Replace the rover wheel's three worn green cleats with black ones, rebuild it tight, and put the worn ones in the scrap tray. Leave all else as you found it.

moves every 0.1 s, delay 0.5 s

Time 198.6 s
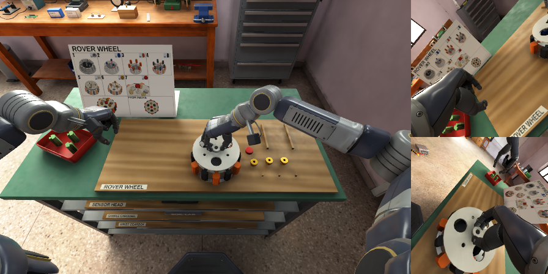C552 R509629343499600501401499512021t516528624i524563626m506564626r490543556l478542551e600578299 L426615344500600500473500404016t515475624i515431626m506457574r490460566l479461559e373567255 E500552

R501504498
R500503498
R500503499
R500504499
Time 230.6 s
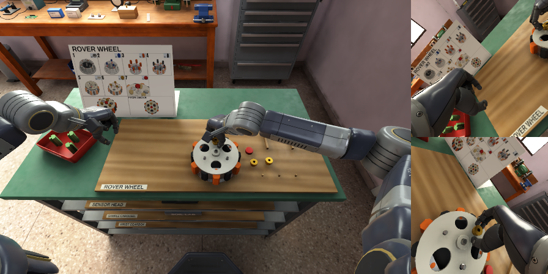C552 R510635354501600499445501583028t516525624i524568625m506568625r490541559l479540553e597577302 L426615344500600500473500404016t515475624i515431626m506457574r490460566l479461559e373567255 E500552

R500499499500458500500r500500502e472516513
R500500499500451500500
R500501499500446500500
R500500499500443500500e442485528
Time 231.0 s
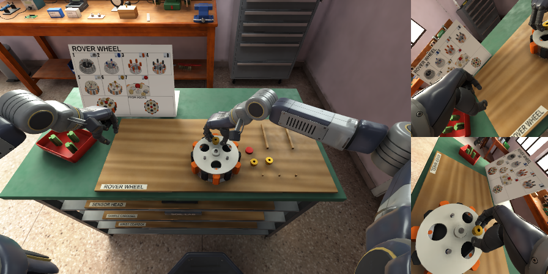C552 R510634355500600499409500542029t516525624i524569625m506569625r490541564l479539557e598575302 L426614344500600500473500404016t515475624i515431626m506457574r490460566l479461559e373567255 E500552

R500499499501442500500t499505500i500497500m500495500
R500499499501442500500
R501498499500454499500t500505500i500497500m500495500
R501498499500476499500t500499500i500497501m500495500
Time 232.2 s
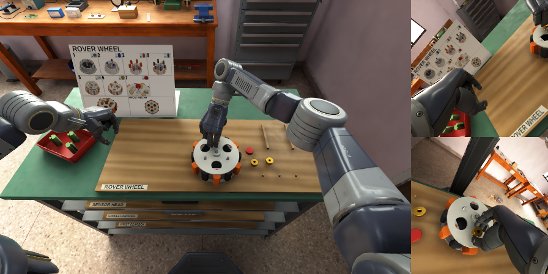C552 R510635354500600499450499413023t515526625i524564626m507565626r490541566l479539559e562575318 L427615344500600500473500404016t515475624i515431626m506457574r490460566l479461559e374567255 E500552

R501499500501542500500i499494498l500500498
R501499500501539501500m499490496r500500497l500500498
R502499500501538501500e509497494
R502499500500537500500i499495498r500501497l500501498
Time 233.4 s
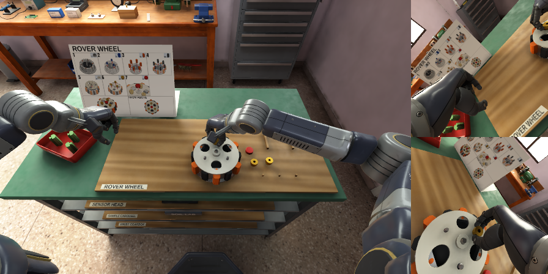C552 R509634354499600499451500587019t516530624i524563625m506564626r490541558l479541552e596582301 L426615344500600500473500404016t515475624i515431626m506457574r490460566l479461559e374567255 E500552

Rt503501500i500501500m500501500r500499500
R501499498500490499500t504499500i500501500m500503501e508495501
R501499499500464500500t503498500i500502500m500505501
R501500499500449500500t502497500i500503500m500505501e549490487
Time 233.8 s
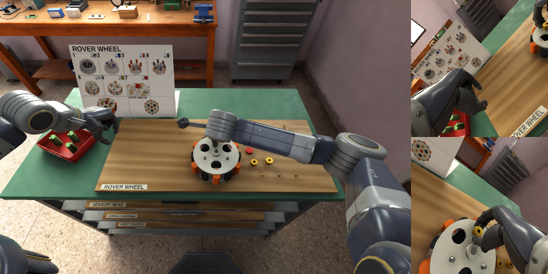C552 R509635355499600500528500596019t514529624i524562625m506564626r490542556l478542551e579589308 L426615344500600500473500404016t515475624i515431626m506457574r490460566l479461559e374567255 E500552

R501500499500444500500t500497500i500503500m500504500
R501499498500454500500t500502500i500496500m500494499r500498510l501497509e540489484
R500499498500474501500t500502500i500496500
R500499499500489501500i500495500
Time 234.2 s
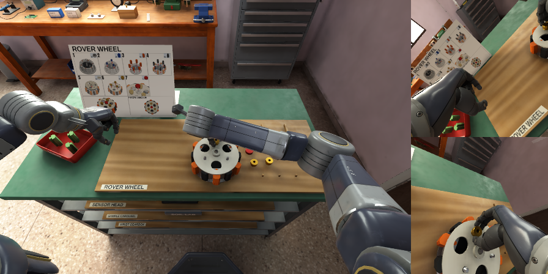C552 R510634355500600500556500583021t514528625i524565625m506564625r490542556l478542551e570590310 L426615344500600500473500404016t515475624i515431626m506457574r490460566l479461559e374567255 E500552

Rt500505499i499499499m500500499r500501502l500500501
Rt500510497i499497498m500499498r500501498l500501498
Rt501513496i499495498m500497497r500500497l501500497
Rt501511497m500495498r500500497l501500497
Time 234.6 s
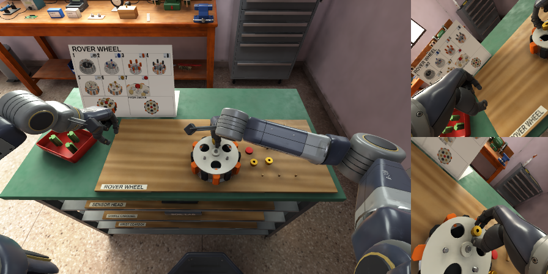C552 R510634355501600500485500599027t515525625i524567625m506567626r490541558l478541553e589586304 L426615344500600500473500404016t515475624i515431626m506457574r490460566l479461559e373567255 E500552

Ri499493499r500500497l501500497
Rr500500497
R500499499500507500500t502516495i498489497m499492497r500500497l500500498
R500499499500519500500t502523492i498487496m499489496r500500497l500500498
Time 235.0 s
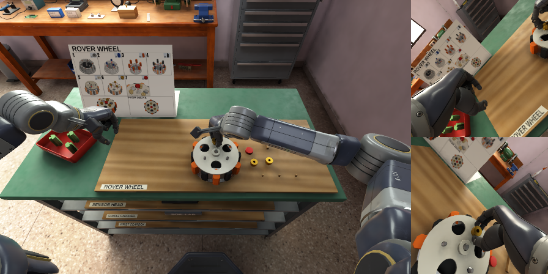C552 R510634355500600500476500597020t515529624i524565625m506563625r490540565l479539559e591585303 L426615344500600500473500404016t515475624i515431626m506457574r490460566l479461559e373567255 E500552

R500499499500527500500m499489495l500501498e478505511
R500499499500529500500t505524491i498486495m500488495r500501498l500501498
R501499499500523500500i498487496r500501498
R501499499500511500500t510524491i498489496l500501499
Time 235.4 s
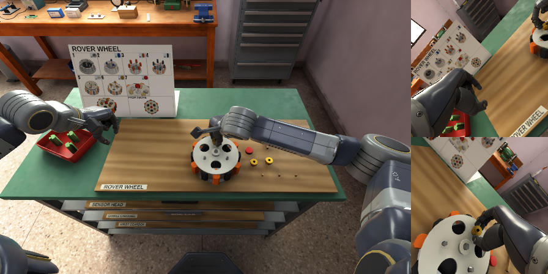C552 R510634355500600500476500597019t515530624i524565625m506562624r490540561l479539555e591585303 L426615344500600500473500404016t515475624i515431626m506457574r490460566l479461559e373567255 E500552

Rt512524491m499487494r500501499l500501499
hold
Rt514525491m499486494r499501499l500501499
R501499498500497499500t507513497i499495498m499493497
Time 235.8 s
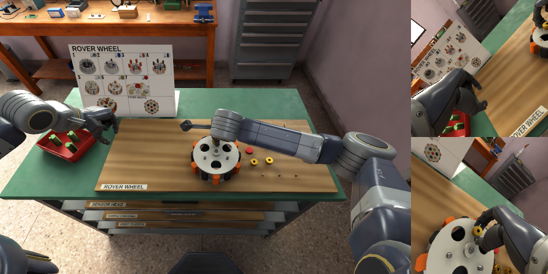C552 R509634355499600500511500599016t510531623i524562625m506562625r490540558l479540553e583587306 L426614344500600500473500404016t515475624i515431626m506457574r490460566l479461559e373567255 E500552

R501499498500489500500t499500500i500499500m500499500r500499500l500500501
R501499498500488500500t499499500i500501500m500501500l500499501
R501499498500494500500t499497500i500502500m500503500
R501499499t500497500i500503500m500504500
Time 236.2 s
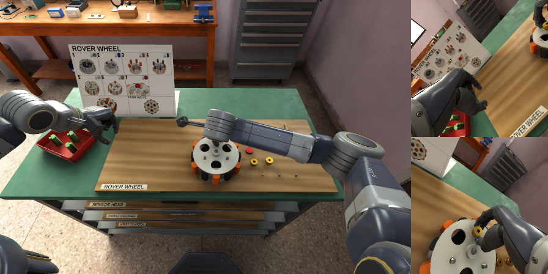C552 R509634355499600500520500598016t508532623i524562625m507563625r490541557l478541551e581588307 L426614344500600500473500404016t515475624i515431626m506457574r490460566l479461559e373567255 E500552

R501499499t502494500i500505500m500505500r500500502l501500501
Rt504495500i499506500m500504500r500500504l501499504
Rt505497501i499503500r500499504l500499503
Rt504498501r500500506l501497503
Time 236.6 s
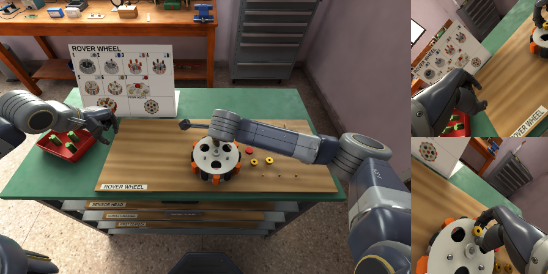C552 R509634355500600500508500600019t508530624i524564625m507564625r490541557l478541552e584588306 L426614344500600500473500404016t515475624i515431626m506457574r490460566l479461559e373567255 E500552

R500500500t504498501r500500504l501498503
Rt503498500r500501503
Rt503498500r500500502
Rl500501501
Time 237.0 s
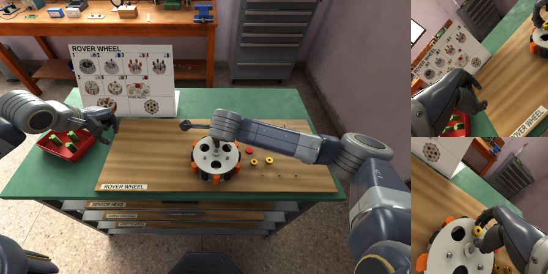C552 R509634355500600500507500600029t510525623i524569625m507569625r490541559l478541553e584588306 L426614344500600500473500404016t515475624i515431626m506457574r490460566l479461559e373567255 E500552

hold
R501499499l500501501
R501493499t500499501l500500501e501494502
R503487499500499500500t500497501i500502500m500503500l500500501e503492502
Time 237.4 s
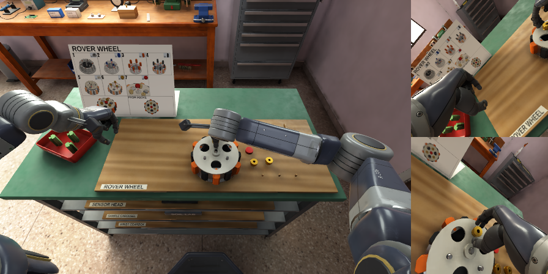C552 R509634355500600500507500600031t515524624i523570625m507570625r490540564l479538557e584588306 L426614344500600500473500404016t515475624i515431626m506457574r490460566l479461559e373567255 E500552

R511484496500493500500t499498500e515491496
R523484494500485500500m500502500e533491485
R539490491500474500500t499500499e552491467
R550497488500466501500e561490451
R550501487500466501500e555485448
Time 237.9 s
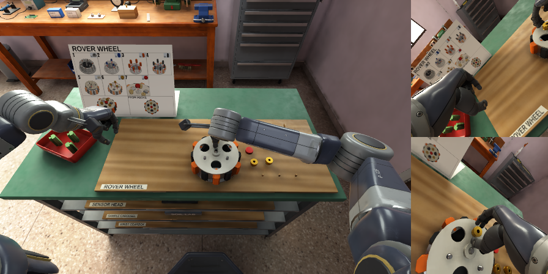C552 R509633355500600500507500600032t516523624i523570625m507570625r490540566l479539559e584587306 L426615344500600500473500404016t515475624i515431626m506457574r490460566l479461559e373567255 E500552

R546503488500468500500e541480455
R543508489500471500500e530483460
R540515491500473501500
R539521492500473501500
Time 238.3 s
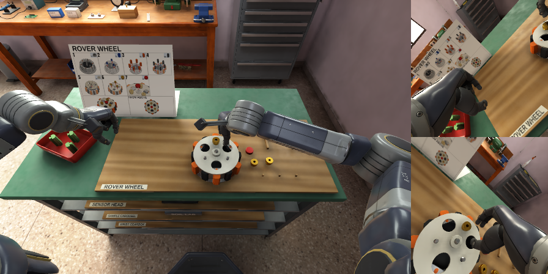C552 R519628353501600500484500599036t516521624i523572625m507573625r490540566l479539559e598583299 L426615344500600500473500404016t515475624i515431626m506457574r490460566l479461559e374567255 E500552

R537523491500474500500
R533522491500477500500
R523516494500483500500
R512509496500490500500
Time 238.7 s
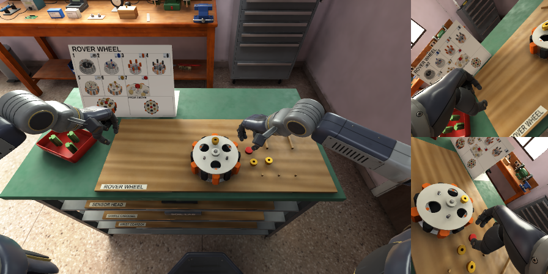C552 R539630348500600500439500580036t515521624i523572625m507573625r490540566l479539559e617576279 L426614344500600500473500404016t515475624i515431626m506457574r490460566l479461559e373567255 E500552

R506504498500495499500
hold
R501500499
R500500499500500500500
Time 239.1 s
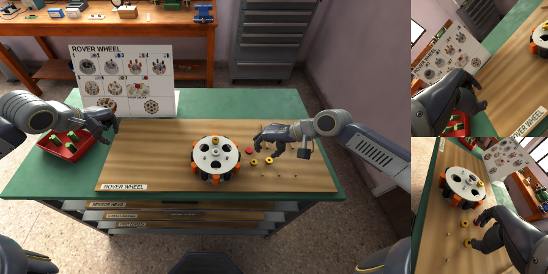C552 R555639344500600500414500552036t515521624i523572625m507573625r490540566l479539559e620581268 L426615344500600500473500404016t515475624i515431626m506457574r490460566l479461559e373567255 E500552

hold
R500499499
hold
hold
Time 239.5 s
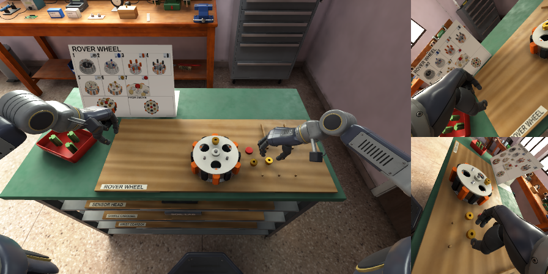C552 R559642343500600500410500543036t515521624i523572625m507573625r490540566l479539559e619583267 L426615344500600500473500404016t515475624i515431626m506457574r490460566l479461559e373567255 E500552

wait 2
R500504498t500499500i500501500
R500509498t500504500i500498500m500498500
R501512498t500502500i500499500
R501514498t500505500i500498500m500498500e498505500
R500512498t500499500i500501500m499500500e498504501
R500508499t500505500i500498500m500498500r500500499l500500499e498503501
R500505499t499501500m500497500r500500501l501500500
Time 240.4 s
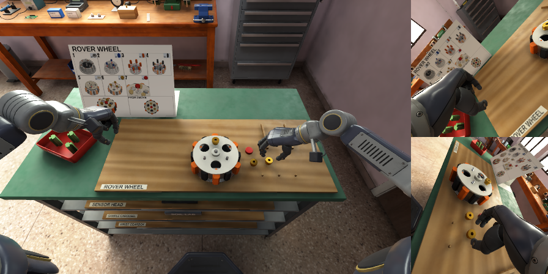C552 R559643343500600500410500543036t515521624i523572625m507573625r490540566l479539559e619583267 L426615344500600500473500404016t515475624i515431626m506457574r490460566l479461559e373567255 E500552

Rt500509500i500490500m500490500
Rt500505499i500498499m500497499r499500500
Rt500501500i500499500m500498500
Rt500501500i500499500m500499500
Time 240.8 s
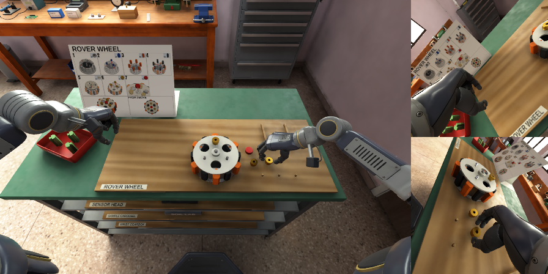C552 R559648343500600500410500543031t516524624i523571625m506570625r490540566l479539559e618586266 L426615344500600500473500404016t515475624i515431626m506457574r490460566l479461559e373567255 E500552

Rt500507499i500495500m500494499r500500499l500500499
Rt501514496i499492498m500491497r500500497l500500497
Rt501512496m500493497
Rt501513496m500492497r500500497l501500497
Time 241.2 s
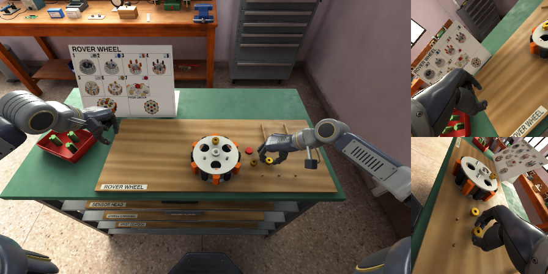C552 R559650343500600500410500543021t515529624i524565625m506565625r490540566l479539559e618586266 L426615344500600500473500404016t515475624i515431626m506457574r490460566l479461559e373567255 E500552

Rr500500497l501501497
R500499499
R500493499r500500497l500500498
R500484499r500501497l500500498
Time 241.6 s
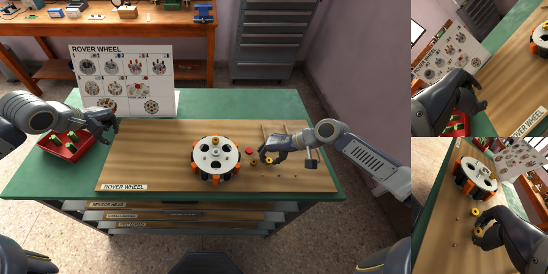C552 R559650343500600500410500543020t515529624i524564625m506564625r490540565l479539558e618586266 L426615344500600500473500404016t515475624i515431626m506457574r490460566l479461559e373567255 E500552

R500470499
R499459499500499500500e507479504
R495458498500495500500r500501498l500501499e505478509
R487463498500488500500e500483516
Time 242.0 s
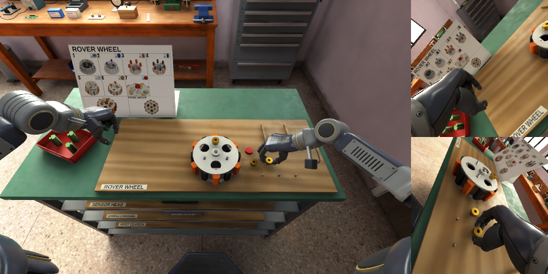C552 R559650343500600500410500543019t515530624i523563625m507564625r490540561l479540554e618586266 L426615344500600500473500404016t515475624i515431626m506457574r490460566l479461559e373567255 E500552

R473476497500476500500t501514496i499494499r500501499l500501499e491490530
R461490497500464500500t501516496i499493499m499491497r500501499l500501499e480496545
R454497496500458500500t501517495i499492498e471499553
R452499495499456500500t501517495r500501499e463498555
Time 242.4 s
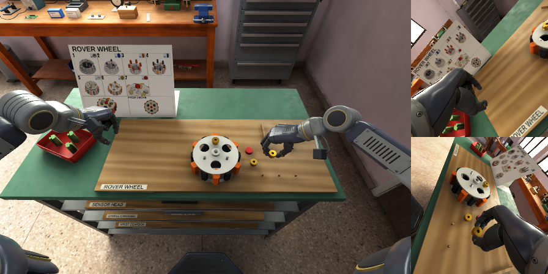C552 R559635343500600500409500542019t515530624i523563625m507564625r490541558l479540553e620580267 L426615344500600500473500404016t515475624i515431626m506457574r490460566l479461559e373567255 E500552

R451499495500455500500m500490496r499501499e455496555
R451499495500455500500e447494552
R452499494500455500500e440494547
R452499494500455501500e434492541
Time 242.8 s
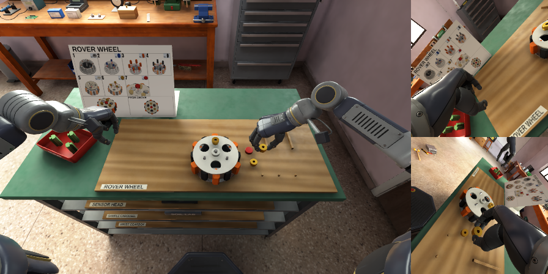C552 R545627342500600500400500500018t516530624i523563625m506564625r490542556l478541551e616576279 L426615345500600500473500404016t515475624i515431626m506457574r490460566l479461559e373567255 E500552

R452500495500456500500e429491533
R455500495500459500500e427491525
R466501495500468500500e443493513
R478503497501479500500
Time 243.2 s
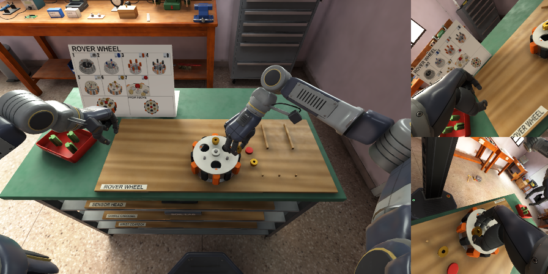C552 R521627340500600500429500430018t516530624i524563625m506564625r489543556l478542551e591573307 L426615344500600500473500404016t515475624i515431626m506457574r490460566l479461559e373567255 E500552

R490506498501489500500
R497507498
R500506499500499501500
hold
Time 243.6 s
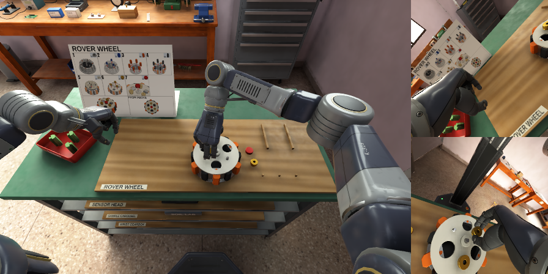C552 R504627338500600499476499403018t515530624i524563625m506564625r489543556l478542551e568570317 L426615344500600500473500404016t515475624i515431626m506457574r490460566l479461559e374567255 E500552

R501500499
R501499499501500500500
hold
hold
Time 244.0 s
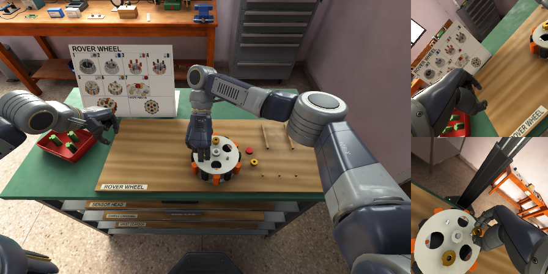C552 R499630338501600499491500400018t515530624i524563625m506564625r489543556l478542551e557570319 L426615344500600500473500404016t515475624i515431626m506457574r490460566l479461559e373567255 E500552

hold
hold
R502500498
hold
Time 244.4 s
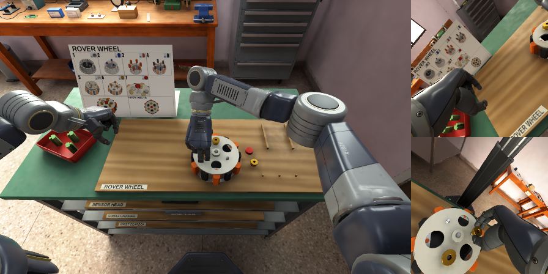C552 R499630338500600500491500400018t515530624i524563625m506564625r489543556l478542551e557570319 L426615344500600500473500404016t515475624i515431626m506457574r490460566l479461559e374567255 E500552

hold
R501499499
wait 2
R500500499
R500502499
R500503499
R501503499
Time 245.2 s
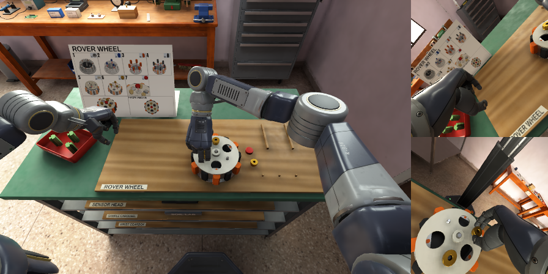C552 R500630338500600500491500400018t515530624i524563625m506564625r489543556l478542551e557571319 L426615344500600500473500404016t515475624i515431626m506457574r490460566l479461559e373567255 E500552

R501503499
R501503499
R501503499
R501503499
hold
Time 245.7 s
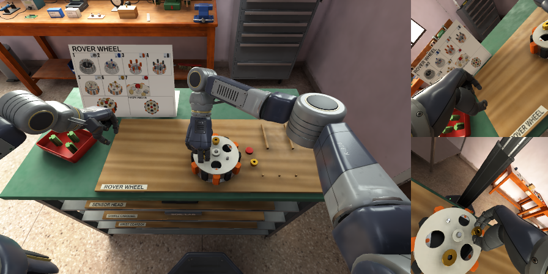C552 R499631338500600500491500400018t516530624i524563625m506564625r489543556l478542551e556571319 L426615344500600500473500404016t515475624i515431626m506457574r490460566l479461559e373567255 E500552

R501501499
hold
hold
R501501499500525500500t501520493i499491497m499490496e523504497
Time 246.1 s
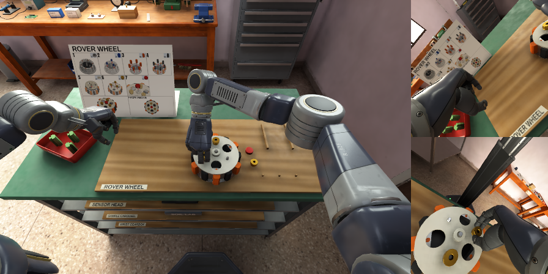C552 R499633338500600500491500400018t516530624i524563625m506564625r489543556l478542551e556572319 L426615344500600500473500404016t515475624i515431626m506457574r490460566l479461559e373567255 E500552

R501502498500550500500t501521493m499489496
R502501498500558500500i498490497e557515485
R501501499500559500500m500490496
R501501499500558501500i498491497e553510476
R501501499501557501500
R501501499500550501500e536495481
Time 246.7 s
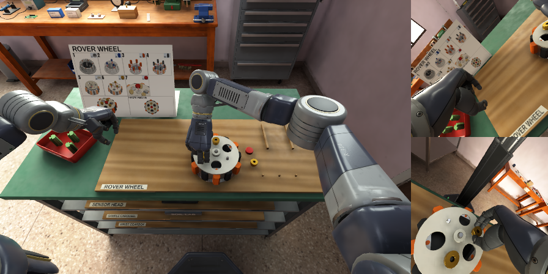C552 R500633338501600500477500403018t516530624i524563625m506563625r489543556l478542551e560572318 L426615344500600500473500404016t515475624i515431626m506457574r490460566l479461559e374567255 E500552

R501501499500543501500
R501501499500539500500
R501501499500537500500e509494495
R501501499500536500500
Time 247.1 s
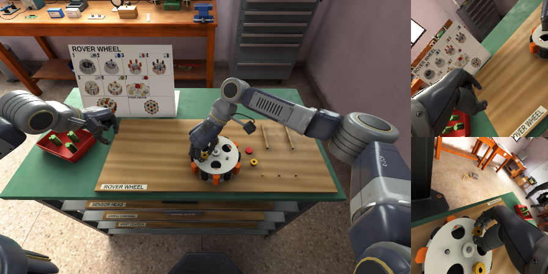C552 R499633338501600500410501456017t514530624i524563625m505563625r489543556l478542551e584578310 L426615344500600500473500404016t515475624i515431626m506457574r490460566l479461559e373567255 E500552

R501501499500535500500
R501502499500537500500
R501501499501541500500t504521493
R501501499501545500500
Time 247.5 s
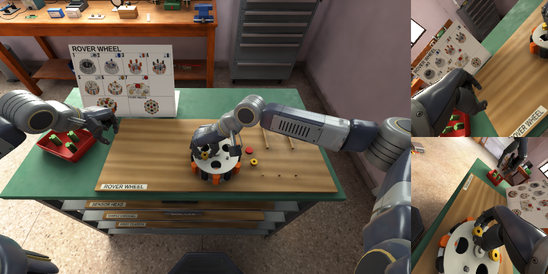C552 R499633338501600500402501522017t514530624i524562625m505563625r489543556l478542551e596573304 L426614344500600500473500404016t515475624i515431626m506457574r490460566l479461559e373567255 E500552

R501501499500551500500e462525513
R501501500500556500500
R501501500501559499500e441520515
R501501499500558499500t503518494i498492497m500491496
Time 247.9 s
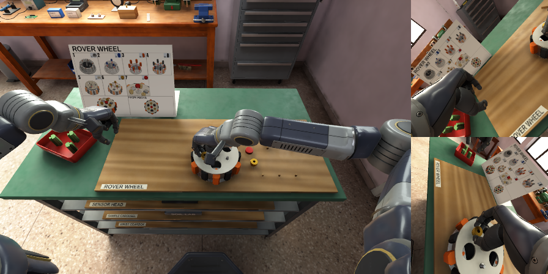C552 R499633338500600499428501569017t514530624i524562625m505563625r489543556l478542551e596576304 L426614344500600500473500404016t515475624i515431626m506457574r490460566l479461559e373567255 E500552

R501500499500538499500t501508498i499496499m500496499
R501499499501511499500t500499500i500501500m500501500
R502499499501481500500t500498500i500502500m500502500e518490501
R502500499500457500500t500497500i500503500m500503500
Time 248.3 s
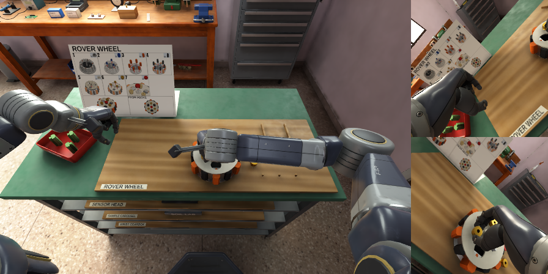C552 R499633338499600499494501600017t515530624i524562625m505563625r489543556l478542551e580587308 L426614344500600500473500404016t515475624i515431626m506457574r490460566l479461559e373567255 E500552

R501500499500446500500t500497500i500504500m500503500e555481490
R501499499500443500500i500502500
R501499499500446500500i500501500
R501499498500450501500t500499500i500501500m500502500r500498503l500499501e536473488
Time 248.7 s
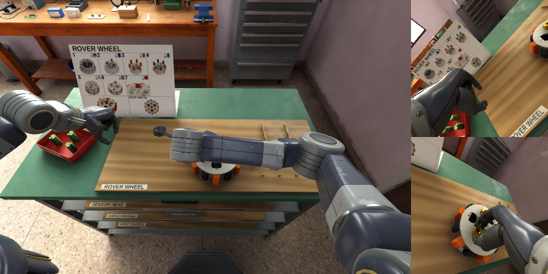C552 R500633338500600500547500588019t514529624i524563625m505563625r489543556l478542551e565592311 L426615344500600500473500404016t515475624i515431626m506457574r490460566l479461559e374567255 E500552

R501499499500455501500m501502500r500498506l501498505e525463496
R501498500500461501500i500502500r500499504l501499504
R501498500499465501500r500501505l501499503
R501499501499466501500r500500505l501498503
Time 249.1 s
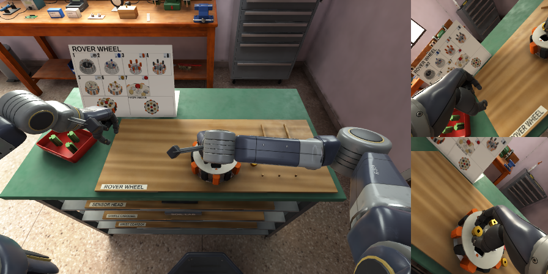C552 R499634338501600500474500597026t515526624i524567625m505567625r489543556l478542551e585584307 L426615344500600500473500404016t515475624i515431626m506457574r490460566l479461559e373567255 E500552

R500499501500466501500
R499498499500465501500l501499502
R500498499500464501500r500500501l500500501e484531502
R501499499500458501500
